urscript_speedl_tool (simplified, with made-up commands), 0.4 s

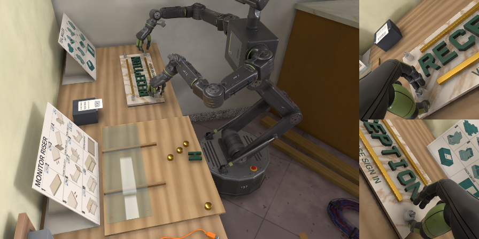R -214 915 1777, -2 100 -1, -75 -2 -66, 29, tips 15 25 124, 24 69 126, 6 69 125, -10 40 66, -21 39 60. L -108 942 1318, -2 100 1, 98 2 20, 29, tips 15 -25 124, 24 -68 125, 7 -69 126, -10 -41 66, -21 -39 59. Base. Camera 984, 1 65 76, 100 -1 0

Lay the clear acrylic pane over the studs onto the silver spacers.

right: speedl(in_tool([0.000, 0.000, 0.000, 0.00, 0.00, 0.00]), a=5)
right: rq_move(175)
right: set_thumb([0.000, 0.000, 0.000])
right: set_index([0.000, 0.000, 0.000])
right: set_middle([0.000, 0.000, 0.000])
right: set_ring([0.000, 0.000, 0.000])
right: set_little([0.000, 0.000, 0.000])
left: speedl(in_tool([0.000, -0.001, -0.057, 0.00, 0.00, 0.00]), a=5)
left: rq_move(176)
left: set_thumb([0.000, 0.000, 0.000])
left: set_index([0.000, 0.000, 0.000])
left: set_middle([0.000, 0.000, 0.000])
left: set_ring([0.000, 0.002, 0.002])
left: set_little([0.000, 0.000, 0.000])
set_base([0.000, 0.000, 0.000])
